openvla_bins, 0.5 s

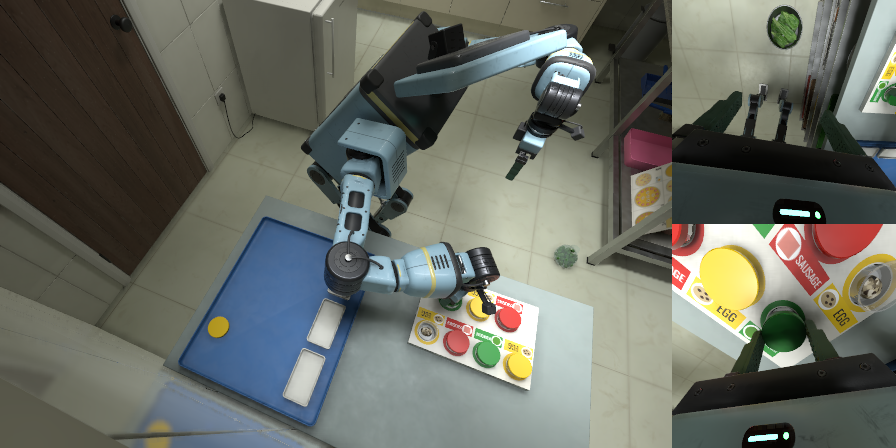R 328 200 982, -1 49 87, -79 53 -31, 57. L 506 -175 972, 0 50 86, -52 74 -43, 110. Base. Camera 1009, 0 -50 -86

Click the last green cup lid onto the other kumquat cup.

129 129 128 127 129 128 111 128 128 128 128 128 128 255 128 128 128
